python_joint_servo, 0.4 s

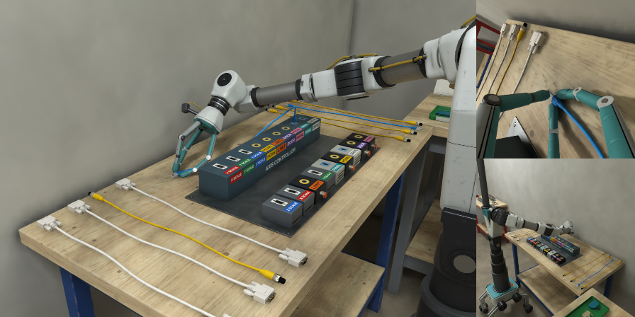R joints 67 28 -78 38 -53 68 -93, 723 -70 14, 6 74 -67, -5 -66 -75, 15, tips 0 -17 199, 12 3 202, -12 3 202. Torso joints 369. Base. Camera -15 709 532, 52 -75 -41, -82 -57 0
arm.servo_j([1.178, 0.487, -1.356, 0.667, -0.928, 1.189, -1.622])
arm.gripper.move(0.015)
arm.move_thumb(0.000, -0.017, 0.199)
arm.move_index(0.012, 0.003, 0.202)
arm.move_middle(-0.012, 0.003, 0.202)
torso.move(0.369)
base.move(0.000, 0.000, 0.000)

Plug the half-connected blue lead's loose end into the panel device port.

arm.servo_j([1.212, 0.504, -1.373, 0.711, -0.958, 1.193, -1.567])
arm.gripper.move(0.001)
arm.move_index(0.004, 0.006, 0.201)
arm.move_middle(-0.004, 0.006, 0.201)
